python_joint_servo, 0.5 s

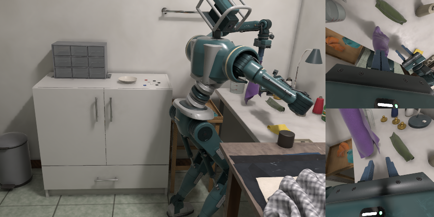R joints 48 53 -69 131 49 -39 16, 391 -27 901, 39 75 -53, 89 -46 0, 34. L joints 113 32 -90 99 -69 99 -112, 427 108 1077, 0 0 -100, 0 -100 0, 1. Torso joints 348. Base. Camera -842 -1400 1416, 36 87 -35, 93 -37 4
right.servo_j([0.837, 0.919, -1.206, 2.295, 0.852, -0.678, 0.286])
right.gripper.move(0.034)
left.servo_j([1.971, 0.562, -1.565, 1.729, -1.199, 1.724, -1.948])
left.gripper.move(0.001)
torso.move(0.348)
base.move(0.000, 0.000, 0.000)

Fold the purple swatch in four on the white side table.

right.servo_j([0.818, 0.791, -1.223, 2.195, 0.779, -0.698, 0.298])
right.gripper.move(0.030)
left.gripper.move(0.000)
